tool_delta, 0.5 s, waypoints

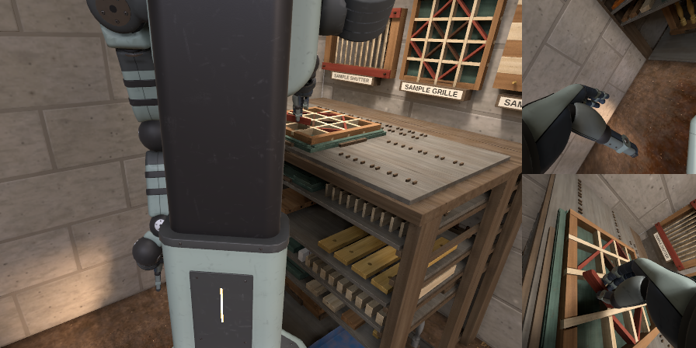R 121 242 1007, 2 100 5, 11 -5 99, 3, tips 12 33 104, 21 48 105, 5 48 106, -8 36 46. L -289 660 757, -3 100 7, 35 7 -93, 81, tips 13 10 103, 18 -89 104, 3 -89 105, -11 -90 102. Base. Camera 1150, 1 40 92, 100 -3 0

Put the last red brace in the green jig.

R495497511501497502497t502519491i497491496m500491495r500500500 L500500500500500500500 B500500500
